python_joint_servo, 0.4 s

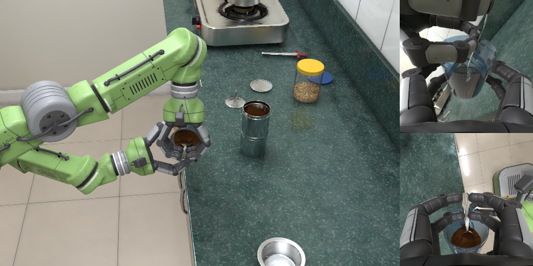R joints -22 52 43 13 93 158 -44, 626 -55 130, -5 -31 -95, -99 17 0, 8, tips 18 -13 130, 18 11 130, -18 10 131, -18 -10 130. L joints -37 -8 32 76 73 56 -79, 636 19 114, 97 20 15, 23 -49 -84, 71, tips 18 43 147, 18 -44 146, -18 -42 147, -18 43 146. Torso joints 658. Camera 572 -867 864, 9 77 -63, 99 -11 0
right.servo_j([-0.379, 0.906, 0.752, 0.227, 1.628, 2.763, -0.774])
right.gripper.move(0.008)
right.move_thumb(0.018, -0.013, 0.130)
right.move_index(0.018, 0.011, 0.130)
right.move_middle(-0.018, 0.010, 0.131)
right.move_ring(-0.018, -0.010, 0.130)
left.servo_j([-0.638, -0.131, 0.556, 1.328, 1.275, 0.973, -1.379])
left.gripper.move(0.071)
left.move_thumb(0.018, 0.043, 0.147)
left.move_index(0.018, -0.044, 0.146)
left.move_middle(-0.018, -0.042, 0.147)
left.move_ring(-0.018, 0.043, 0.146)
torso.move(0.658)

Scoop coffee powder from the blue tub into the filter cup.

right.servo_j([-0.356, 0.875, 0.801, 0.259, 1.688, 2.791, -0.796])
right.gripper.move(0.000)
right.move_thumb(0.018, -0.010, 0.129)
right.move_index(0.018, 0.005, 0.127)
right.move_middle(-0.018, 0.006, 0.129)
right.move_ring(-0.018, -0.006, 0.128)
left.servo_j([-0.638, -0.131, 0.557, 1.328, 1.276, 0.973, -1.381])
left.gripper.move(0.056)
left.move_thumb(0.018, 0.024, 0.144)
left.move_index(0.018, -0.015, 0.141)
left.move_middle(-0.018, -0.013, 0.141)
left.move_ring(-0.018, 0.013, 0.140)
